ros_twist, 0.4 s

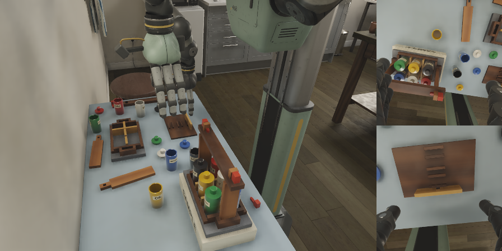R 290 -101 110, 0 -2 -100, -4 -100 2, 111, tips 0 -65 145, 23 102 129, 0 64 147, -23 103 129. L 454 265 365, 0 0 -100, 9 -100 0, 126, tips 0 76 145, 23 -74 147, 0 -74 147, -23 -74 147. Base. Camera 552 812 657, -23 -79 -57, -96 28 0

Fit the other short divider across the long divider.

right_twist: {linear: {x: -0.011, y: -0.002, z: -0.030}, angular: {x: 0.00, y: -0.01, z: 0.05}}
right_gripper: {position: 0.111}
right_thumb: {thumb_x: 0.000, thumb_y: 0.000, thumb_z: 0.000}
right_index: {index_x: 0.000, index_y: 0.000, index_z: 0.000}
right_middle: {middle_x: 0.000, middle_y: 0.000, middle_z: 0.000}
right_ring: {ring_x: 0.000, ring_y: 0.000, ring_z: 0.000}
left_twist: {linear: {x: 0.000, y: 0.001, z: 0.000}, angular: {x: 0.00, y: 0.00, z: 0.00}}
left_gripper: {position: 0.126}
left_thumb: {thumb_x: 0.000, thumb_y: 0.000, thumb_z: 0.000}
left_index: {index_x: 0.000, index_y: 0.000, index_z: 0.000}
left_middle: {middle_x: 0.000, middle_y: 0.000, middle_z: 0.000}
left_ring: {ring_x: 0.000, ring_y: 0.000, ring_z: 0.000}
cmd_vel: {linear: {x: 0.000, y: 0.000}, angular: {z: 0.000}}
